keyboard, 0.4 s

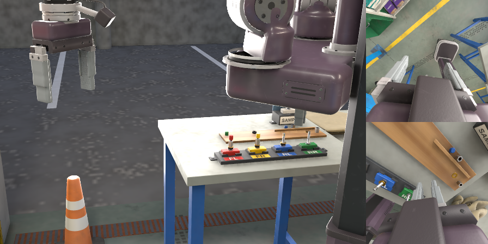R 411 485 1425, 0 100 0, 47 0 88, 24. L -208 205 767, 0 100 0, 53 0 85, 94. Base. Camera 562, 0 33 94, 100 -1 0

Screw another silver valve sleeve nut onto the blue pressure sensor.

R> d64 f17 w49 q13 L> d1
